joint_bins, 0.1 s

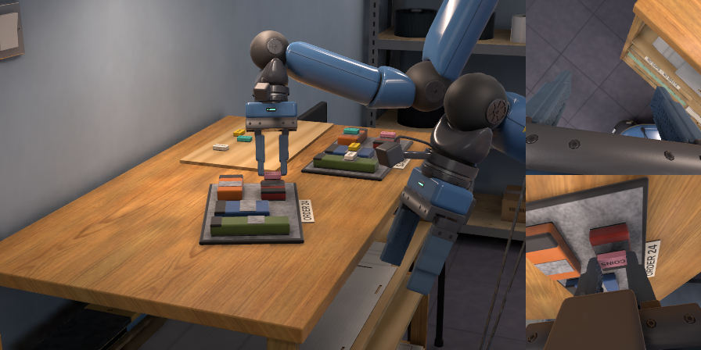R joints 12 17 94 24 -107 105, 552 -226 55, 12 37 -92, -95 33 0, 31. L joints 10 10 109 4 -96 160, 558 287 78, 39 1 -92, -17 -98 -8, 94. Torso joints 711. Base. Camera 1029 1104 512, -31 -90 -31, -94 33 -2

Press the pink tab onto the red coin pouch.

128 128 127 128 129 127 52 128 128 128 128 128 128 255 128 128 128 128
